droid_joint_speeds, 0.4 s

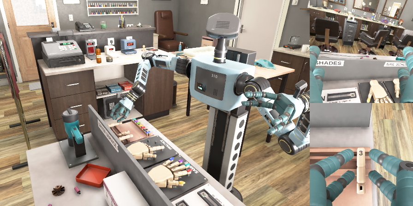R joints 102 83 -124 128 -150 51 -13, 506 -335 67, 71 -8 -70, -12 -99 0, 20, tips 19 -18 131, 19 18 131, -19 19 131, -19 -18 131. L joints -3 45 61 123 97 -73 85, 423 430 394, 92 -40 -7, -37 -90 24, 112, tips 19 66 131, 19 -66 131, -19 -66 131, -19 66 131. Torso joints 664. Base. Camera 1051 706 704, -57 -71 -42, -78 62 1

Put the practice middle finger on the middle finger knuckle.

[-0.11, -0.08, -0.03, -0.06, -0.15, -0.05, 0.15, 0.81, 0.000, 0.000, 0.000, 0.000, 0.000, 0.000, 0.000, 0.000, 0.000, 0.000, 0.000, 0.000, 0.00, 0.00, 0.00, 0.00, 0.00, 0.00, 0.00, 0.00, 0.000, 0.000, 0.000, 0.000, 0.000, 0.000, 0.000, 0.000, 0.000, 0.000, 0.000, 0.000, 0.000, 0.000, 0.000, 0.000]
